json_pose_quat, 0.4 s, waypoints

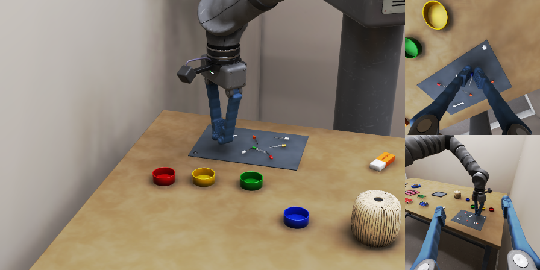R 383 -20 1138, 12 99 -7, 97 -11 20, 124. L 469 297 886, 0 0 -100, 29 -96 0, 5. Camera 791 1446 1487, -21 -87 -45, -97 24 -1
{"right": {"position": [0.383, -0.020, 1.138], "rotation": [0.398, -0.497, -0.537, -0.554], "gripper": 0.124}, "left": {"position": [0.469, 0.297, 0.886], "rotation": [0.000, 0.989, 0.149, 0.001], "gripper": 0.005}}

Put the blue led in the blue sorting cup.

{"left": {"position": [0.451, 0.367, 0.921], "rotation": [-0.033, 0.979, 0.189, 0.068]}}
